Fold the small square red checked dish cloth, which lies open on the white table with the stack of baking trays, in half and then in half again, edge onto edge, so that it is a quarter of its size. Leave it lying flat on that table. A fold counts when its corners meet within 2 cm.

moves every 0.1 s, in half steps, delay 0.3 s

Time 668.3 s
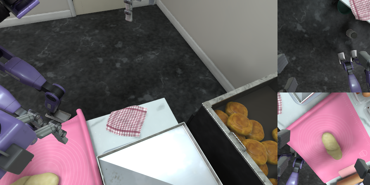C555 R446599272500600500457500410128e363551265 L504585401500600500457500410128e455545466

hold
L491514478496498501500
L478534442489494506500
L471548421485492507500
L470554417483490507500
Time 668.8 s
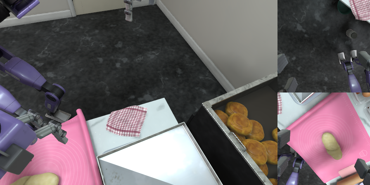C555 R446599272500600500457500410128e363551265 L503585400500600499458499409128e455545466

L468558420483490507500e512512484
L472562423483492505500e510512486
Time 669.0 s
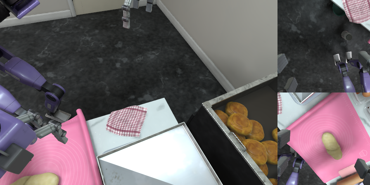C555 R446599272500600500457500410128e363551266 L500592390497600493461493408128e457547464

L473568427483492505500e513518488
L475572433483492505500e515524487
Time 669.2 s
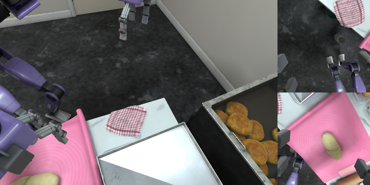C555 R446599272500600500457500410128e363551266 L497596384495599489464488408128e458548463

L476574438485492505500e515526487
L478576442485494505500e515528487
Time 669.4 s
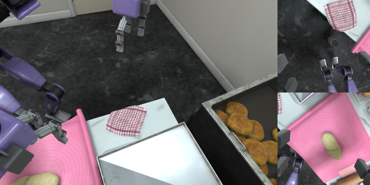C555 R446599272500600500457500410128e363551266 L494603375494598483467482407128e459549461

L479578448487494504500e515528483
L481580454489494504500e514530485
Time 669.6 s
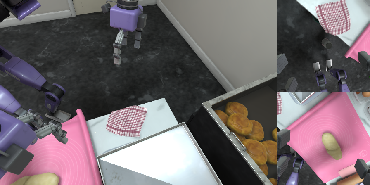C555 R446600272500600500457500410128e363551266 L492611368493597477470476408128e461552459

L485578459488494502500e513530488
L487578464488496502500e513532488
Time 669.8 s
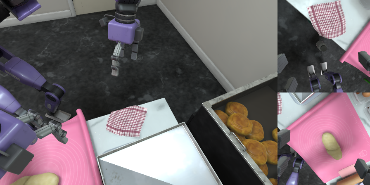C555 R446599272500600500457500410128e363551265 L489622360491595471474470408128e464556456

L492558475492496501500
L497526490
